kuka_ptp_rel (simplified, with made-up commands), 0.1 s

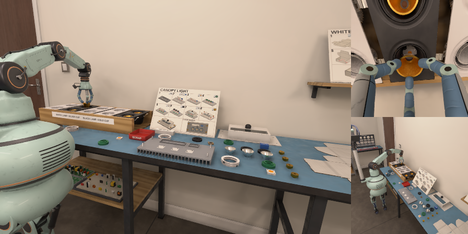R joints 72 60 45 8 73 -37, 197 -651 938, 0 1 -100, 79 -61 -1, 39, tips 0 -26 146, 24 14 147, -24 14 147. Torso joints 273. Base. Camera -854 478 1150, 28 -93 -22, -96 -29 3

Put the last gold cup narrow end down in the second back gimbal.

GRIP(23.7)
